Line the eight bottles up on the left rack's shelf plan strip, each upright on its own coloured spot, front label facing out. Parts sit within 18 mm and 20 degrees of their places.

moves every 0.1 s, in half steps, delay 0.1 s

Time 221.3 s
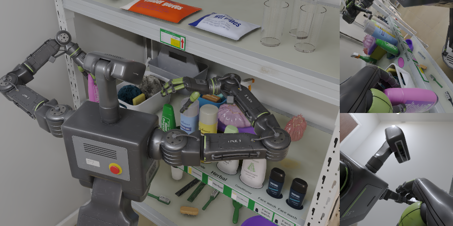C535 R502691533424564488437423489092t515493625i521601626m504601626r488600622l473601604e583697479 L413716615516596522419500559024t515472624i521433626m504433625r488438622l472437609e340698572

L528500456500548500500
L534500458500548500500
L538502458500550500500
L543500457502554499500
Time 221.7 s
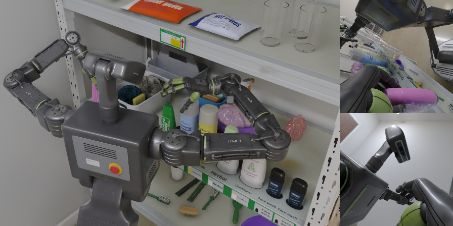C535 R502692533424564488437423489092t515493625i521601626m504601626r488600622l473601604e583697479 L420717606523596515446500584024t515472624i521433626m504433625r488438622l472437609e345697577

L545498458502554499500
L548498459500554500500
L553500461501554502500e560490542
L556498461501554502500
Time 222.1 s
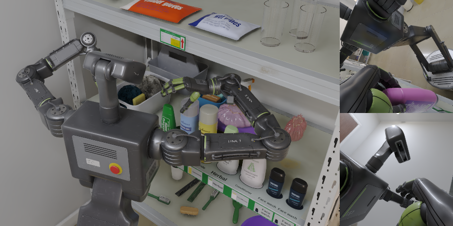C535 R502692533424564488437423489092t515493625i521601626m504601626r488600622l473601604e583697479 L432718596527596504489499599024t515472624i521433626m504433625r488438622l472437609e358696588

L562496463500552500500
L570494465500552500500
L579494469502552499500e607486538
L594496475502550499500e620488533
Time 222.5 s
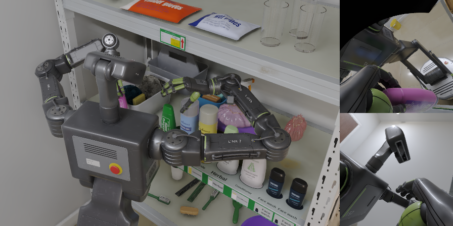C535 R502692533424564488437423489092t515493625i521601626m504601626r488600622l473601604e583697479 L447718588527596494528498596024t515472624i521433626m504433625r488438622l472437609e378694597

L602498481500544500500e631486525
L606502497500536500500e628474510
L604510513503530501500e623468497
L588516521502530499500e610468488
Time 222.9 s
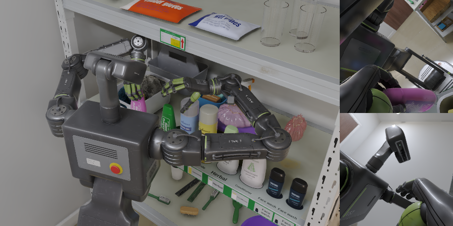C535 R502692533424564488437423489092t515493625i521601626m504601626r488600622l473601604e583696478 L467719587524596487552499585024t515472624i521433626m504433625r488438622l472437609e399691600

L567524524502530499500e592460480
L536534519503520498500e552482487
L509538508503508498500e520508498
L497526502e504512502
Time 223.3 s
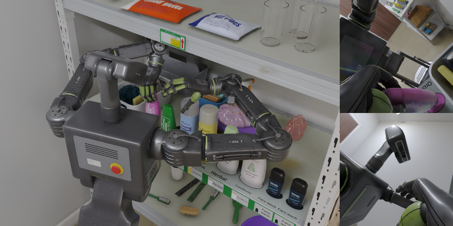C535 R503692533424564488437423489092t515493625i521601626m504601626r488600622l473601604e583697479 L480726591521597484567498575024t515472624i521433626m504433625r487438622l472437609e418685597

L494506501500500500500e504502500
hold
hold
hold
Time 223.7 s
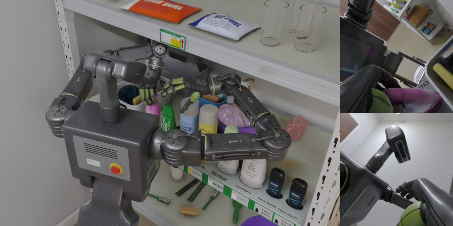C535 R502692533424564488437423489092t515493625i521601626m504601626r488600622l473601604e583697478 L480728591521597484567498574024t515472624i521433626m504433625r487438622l472437609e418687597

hold
L499498498
L502500496498500501500t502469488r501506498
L504504495
